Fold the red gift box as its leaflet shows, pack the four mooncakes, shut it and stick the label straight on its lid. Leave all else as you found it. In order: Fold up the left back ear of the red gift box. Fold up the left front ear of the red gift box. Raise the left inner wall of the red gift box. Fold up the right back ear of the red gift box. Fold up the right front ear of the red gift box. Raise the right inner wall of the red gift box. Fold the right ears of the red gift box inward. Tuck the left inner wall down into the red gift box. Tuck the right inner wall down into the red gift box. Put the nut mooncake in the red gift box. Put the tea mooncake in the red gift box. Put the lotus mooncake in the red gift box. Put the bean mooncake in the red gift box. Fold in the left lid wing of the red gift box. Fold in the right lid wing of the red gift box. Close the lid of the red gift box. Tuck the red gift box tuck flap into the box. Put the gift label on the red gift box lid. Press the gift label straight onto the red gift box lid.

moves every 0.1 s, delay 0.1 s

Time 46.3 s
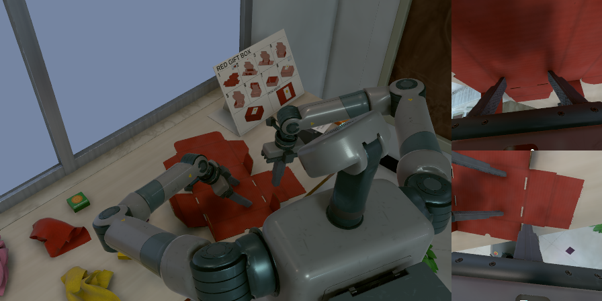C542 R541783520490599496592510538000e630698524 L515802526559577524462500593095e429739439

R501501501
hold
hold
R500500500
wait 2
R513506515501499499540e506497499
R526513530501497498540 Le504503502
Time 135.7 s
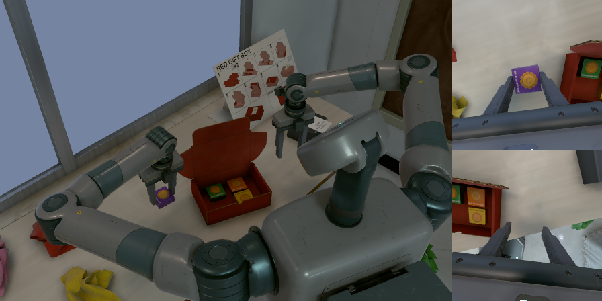C542 R553768541501600500593500537070e633678523 L451778501491599512582501557057e406709425

L570502508500518499500
L569503511500513499500
L568505516
L566506520
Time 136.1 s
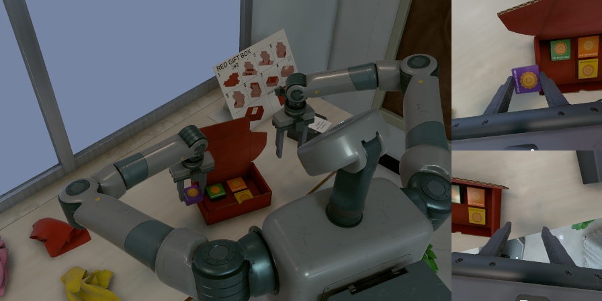C542 R553768541501600500593500537070e633678523 L474779504494599513592501540057e415712438

L562507521
L544505515
hold
hold
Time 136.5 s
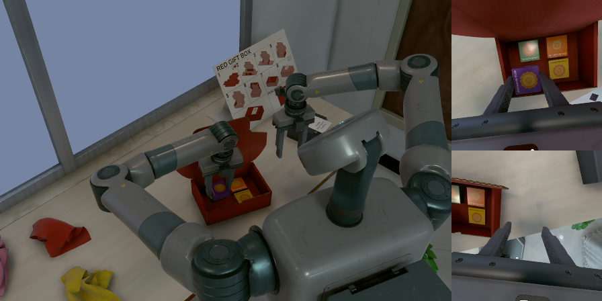C542 R554768542500600500593500537070e633678523 L495781511494599512593501538057e430715453

L500499499
hold
hold
R491479498500514500497 L500516499
